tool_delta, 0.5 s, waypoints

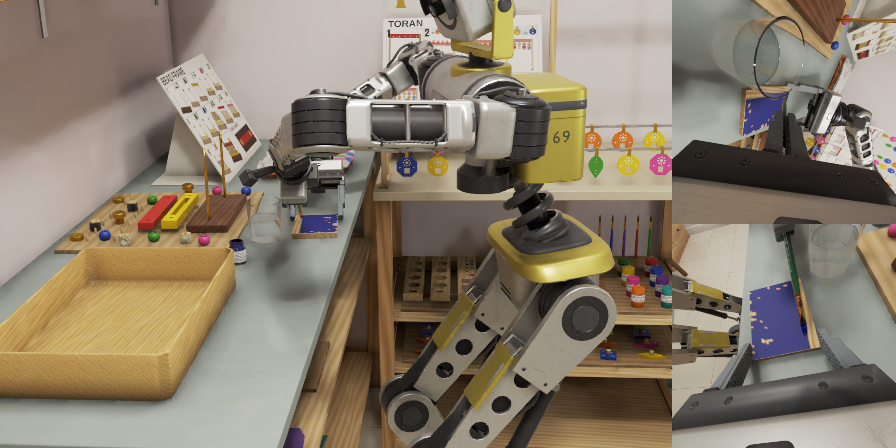R -63 574 1850, -2 67 -74, -100 0 3, 89. L -94 502 1742, 1 63 78, 2 -78 63, 5. Base. Camera 591, -1 31 95, 100 4 0

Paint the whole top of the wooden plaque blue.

R499500499500500500490 L500483482503499500495 B500500500
